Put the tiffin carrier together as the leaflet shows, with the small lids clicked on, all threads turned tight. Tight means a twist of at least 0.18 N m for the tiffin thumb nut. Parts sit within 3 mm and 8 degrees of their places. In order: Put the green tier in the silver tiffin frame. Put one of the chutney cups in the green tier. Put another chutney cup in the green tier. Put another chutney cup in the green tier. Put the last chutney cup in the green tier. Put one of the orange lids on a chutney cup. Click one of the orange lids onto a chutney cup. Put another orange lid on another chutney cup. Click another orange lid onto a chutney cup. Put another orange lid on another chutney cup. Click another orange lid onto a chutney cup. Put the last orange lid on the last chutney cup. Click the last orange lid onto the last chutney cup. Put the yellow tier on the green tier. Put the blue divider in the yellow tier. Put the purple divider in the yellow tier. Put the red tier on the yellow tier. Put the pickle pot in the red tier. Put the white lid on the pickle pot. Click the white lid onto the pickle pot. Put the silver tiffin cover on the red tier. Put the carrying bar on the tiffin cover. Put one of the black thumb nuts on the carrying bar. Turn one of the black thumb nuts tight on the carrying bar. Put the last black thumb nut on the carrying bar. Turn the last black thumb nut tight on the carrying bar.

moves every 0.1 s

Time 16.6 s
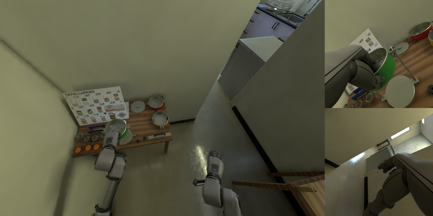C557 R577684276544588517517473595096t515488623i526605624m505606625r484606622l460602603e563648162 L430678310493595529519530407000t516458623i521445625m505449625r489449622l469438608e433652193 E512558

L501501500500502498500l495501500
L499502501l495501500
L499504502l495501500
L500504502l495501500
L502503501l495501500
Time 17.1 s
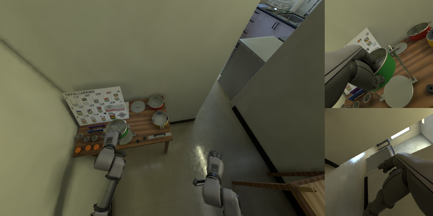C557 R577684276544588517517473595096t515488623i526605624m505606625r484606622l460602603e563648162 L430680310495596529518530406000t516458623i521445625m505449625r489449622l469437608e430652193 E512558

L503501499
L502501498
L500500497
L499501497
L498501498
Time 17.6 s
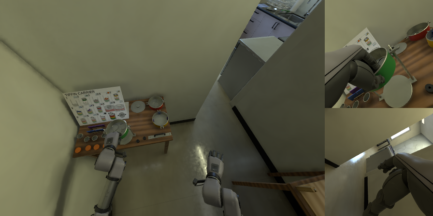C557 R577684276544588517517473595096t515488623i526605624m505606625r484606622l460602603e563648162 L431681310495595530518530406000t516458623i521445625m505449625r489448622l469437608e431652192 E512558

L497502499
L498502500
L501502501
hold
hold
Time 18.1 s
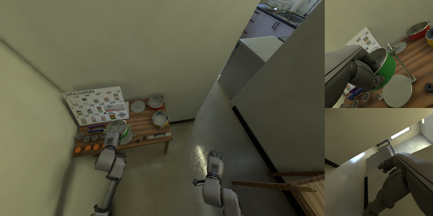C557 R577684276544588517517473595096t515488623i526605624m505606625r484606622l460602603e563648162 L430682310495595529518530406000t516458623i521445625m505449625r489449622l469437608e431652192 E512558

hold
L500509500
L500518500501501501500
L500523499
L500522500501500500500
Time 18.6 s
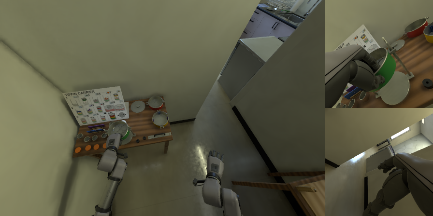C557 R577684276544588517517473595096t515488623i526605624m505606625r484606622l460602603e563648162 L430688310494595530517530406000t516458623i521445625m505449625r489449622l469437608e431652192 E512558

L500523500
L501522500t507454467i497535477l499501500
L500523500
L500522501
L500522500
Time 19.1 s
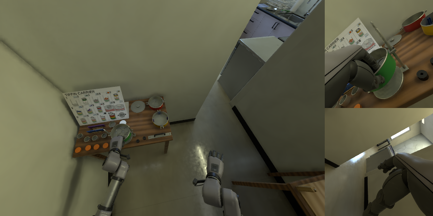C557 R577684276544588517517473595096t515488623i526605624m505606625r484606622l460602603e563648162 L430701310495595530517530406000t516458623i521445625m505449625r489449622l469437608e431652192 E512558

L500522500
L500520500
L500517500
L500512500
L500509500
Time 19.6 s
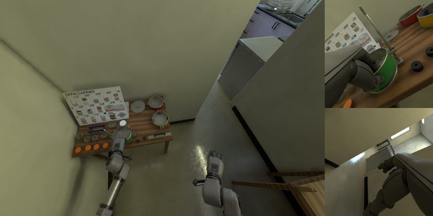C557 R577684276544588517517473595096t515488623i526605624m505606625r484606622l460602603e563648162 L430710310495595530517530406000t516458623i521445625m505449625r489449622l469437608e431652194 E512558

L499506501497500500500
L499504502494500499500
L500501502495500499500
L501501500
hold
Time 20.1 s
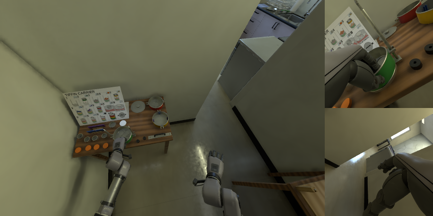C557 R577684276544588517517473595096t515488623i526605624m505606625r484606622l460602603e563648162 L430712310496597524518525405000t516458623i521445625m505449625r489449622l469438608e432653196 E512558

hold
L500501500499500500500t505463479i498527485m500514492r500506497
L500500500t501486495i499510496m500505498r500502499
Lt500500499i500499500m500499500r500499500
L500500499t500500499l500499500
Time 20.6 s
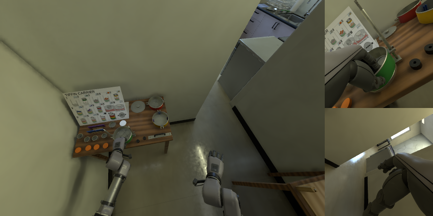C557 R577684276544588517517473595096t515488623i526605624m505606625r484606622l460602603e563648162 L430712310496597523518524405000t516461624i521443626m505448626r489447622l469438608e432653196 E512558

Li500499500r500499500l500498500
L500499500t499500500m500499500r500499500
L500497500t500502500i500498500m500497500r500497500l499497500
L500495500t499506500i501494499m500491499r499492500l499493501
L500489500t499511500i501490499m500488499r499490500l498489501
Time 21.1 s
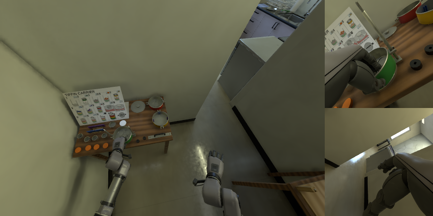C557 R577684276544588517517473595096t515488623i526605624m505606625r484606622l460602603e563648162 L430711310496597523518524404007t515464623i522440625m505444625r488443622l468433609e432653196 E512558

L500485500t500512501i501489500m500488500r499489500l498489501
L500489500t500511501i501491501m500490501r499489500l498490500
L499498501t500506500i500496500
L500506500t500503500i500499500l500498500
L500510500l500501500
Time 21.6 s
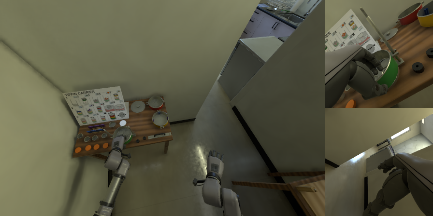C557 R577684276544588517517473595096t515488623i526605624m505606625r484606622l460602603e563648162 L430708310496597523518524404034t515478624i523429625m505429626r487429622l465420609e432653196 E512558

L501508499
Ll500502500
Ll501502500
Ll501503500
hold
Lt500503501i501495501m500503498r500501499
Lt500514502i502484502m500517486r501513493l501507499
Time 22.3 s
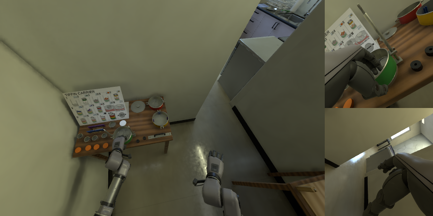C557 R577684276544588517517473595096t515488623i526605624m505606625r484606622l460602603e563648162 L430709310496597523518524404035t515479624i523427626m505430625r487429621l466424609e432653196 E512558

Lt500525501i503474501m500524470r502527477l505525491
Lt500528498i502474498m500521457r502528458l507538469
Lt500520497r500515455l505527458
Lm500501483r500504472l501510464
Lm500500493
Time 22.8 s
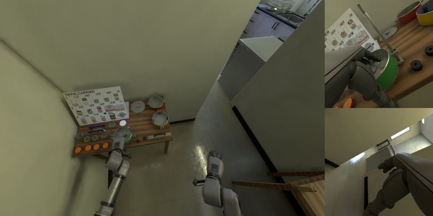C557 R577684276544588517517473595096t515488623i526605624m505606625r484606622l460602603e563648162 L430710310496597523518524404070t515511623i526396625m505456578r489460569l473463566e432653196 E512558

Lr500500497l500500493
Lr500500498
Ll500500499
hold
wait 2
L498499500t500497501
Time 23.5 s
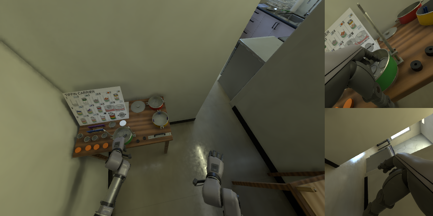C557 R577684276544588517517473595096t515488623i526605624m505606625r484606622l460602603e563648162 L430709310496597523518524404071t515512623i526396625m505457574r489460566l473463560e432653196 E512558

L491492499t500491502i499504501
L481483496t500488501i499507501
L470475487t500488500i499509500
L461472479t500489500i499509500
L456474474499495497500t500490500i499509500
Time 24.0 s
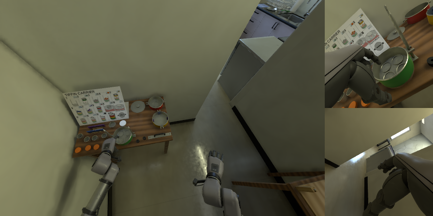C557 R577684276544588517517473595096t515488623i526605624m505606625r484606622l460602603e563648162 L417699303496597523518524405047t515495624i525408626m505457574r489460566l473463560e416648190 E512558

L454479475498490494500i499510500
L455486482497483491500t500495500i499511500
L456494490496479489500t500496500i500504500
L461503503497476487500i500504500
L465510515498475486500t500498500i500503500
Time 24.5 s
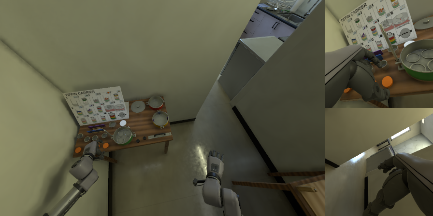C557 R577684276544588517517473595096t515488623i526605624m505606625r484606622l460602603e563648162 L397695297506598519548514414035t515488624i524419626m505457574r489460566l473463560e385628191 E512558

L473515528500476486500t500497500i499505500
L479517537501476487500t501477496i498523495m500500497r500500498l500500498
L484518543502476487500t500499500i500500499m500499500r500500499l500500499
L487517544503477488500i501493501m500500501r500500501l500500501
L486514538503484492500i501488502r500500501l500500501
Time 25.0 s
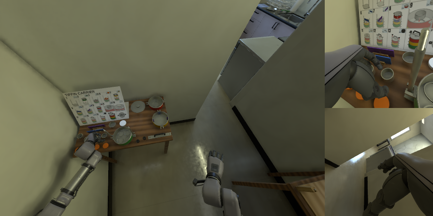C557 R577684276544588517517473595096t515488623i526605624m505606625r484606622l460602603e563648162 L385704318522593529583498445028t515483624i523423626m505456574r489460566l473463559e391639208 E512558

L486509529502492496500
L490504516501497499500
L496501506
hold
hold
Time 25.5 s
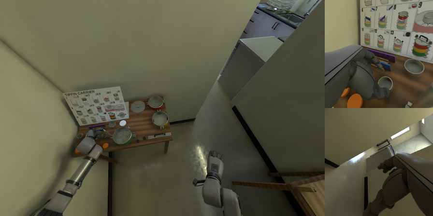C557 R577684276544588517517473595096t515488623i526605624m505606625r484606622l460602603e563648162 L382706324522593531586497448031t515485624i523421626m505457575r489460566l473463560e393642216 E512558

L501511500
L501522500
L502524500
L501519500
L500513500
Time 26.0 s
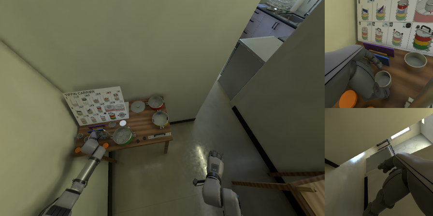C557 R577684276544588517517473595096t515488623i526605624m505606625r484606622l460602603e563648162 L382715324522593531586497448031t515485624i523421626m505457575r489460566l473463560e399646218 E512558

L500508499
L500504500
hold
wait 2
Lt500497500i500502500
Lt500494500i500505500
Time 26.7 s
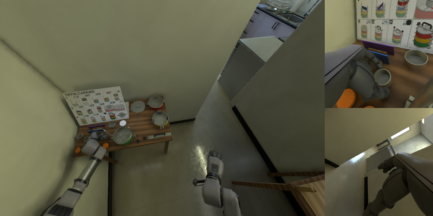C557 R577684276544588517517473595096t515488623i526605624m505606625r484606622l460602603e563648162 L382716324522593531586497448029t515484624i523423626m505457575r489460566l473463560e400646218 E512558

Lt500494500
Lt500495500i500505500
Lt500496500i500505500
Lt500498499i500503499
Lt501492498i500508498m500500498r500500498l500500498
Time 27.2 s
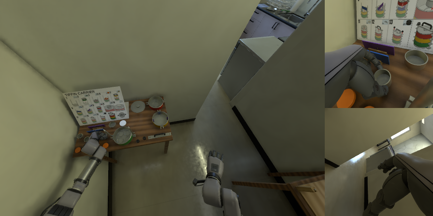C557 R577684276544588517517473595096t515488623i526605624m505606625r484606622l460602603e563648162 L382716324522593531586497448023t515480625i523427626m505457575r489460566l473463560e400646218 E512558

Lt501486497i499513497m500500497r500500497
L500499500t502485497i499515497m500500497r500500497l500500497
L500496500t502485497m500500497r500500497
L500493499t503484497i499515496m500500497r500500497l500500498
L502487495m500500497r500500497l500500498
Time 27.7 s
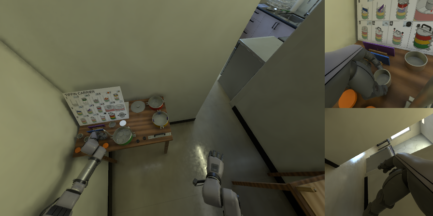C557 R577684276544588517517473595096t515488623i526605624m505606625r484606622l460602603e563648162 L382714324522593531586497448020t514478624i523428625m505456569r489460561l473462556e399646218 E512558

L504482488m500500497r500500497l500500498
L510477477
L517473467m500500497r500499497l500499498
L526472462
L533472462m500500497l500499498
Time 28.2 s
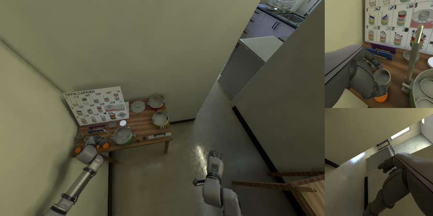C557 R577684276544588517517473595096t515488623i526605624m505606625r484606622l460602603e563648162 L391701309521593531586497449021t514478624i523429625m505456565r488459557l473462553e392640203 E512558

L541475469m500499498r500499499
L548478478
L553484494m500499499r500498499l500499499
L554489511500500500500
L548497529
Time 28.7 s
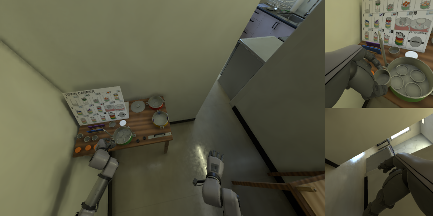C557 R577684276544588517517473595096t515488623i526605624m505606625r484606622l460602603e563648162 L413692304521593531586497449021t514478624i523429625m505455563r488457556l472460551e415649195 E512558

L540502541
L529506549
L520510552
L511513545
L504514532
